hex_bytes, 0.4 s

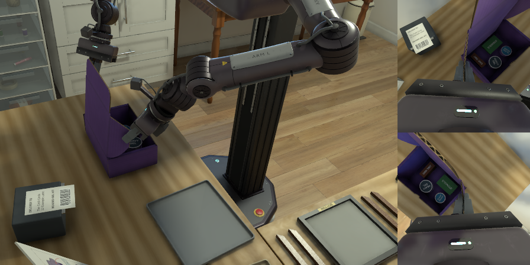R -284 646 1022, -19 88 -42, -97 -10 24, 2. L -139 660 784, -62 77 11, 29 9 95, 2. Base. Camera 1623, 4 63 78, 100 -7 0

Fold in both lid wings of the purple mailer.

7DB75080F66286EAFFFEF7E18E9814A2888956FFFF800800800
